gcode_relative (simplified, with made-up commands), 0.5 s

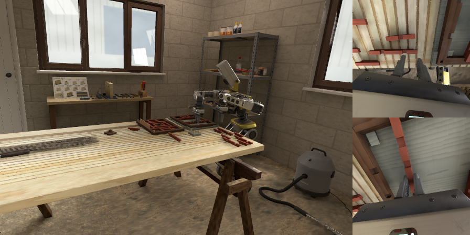R 436 112 784, 1 1 -100, 24 -97 0, 13. L 300 281 843, 0 0 -100, 0 -100 0, 30. Base. Camera 1186 1880 1312, -29 -92 -25, -96 28 6

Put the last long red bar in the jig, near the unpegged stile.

T1 G91 G1 X0.0 Y0.1 Z-7.1 A0.0 B0.0 C0.0 S0.4
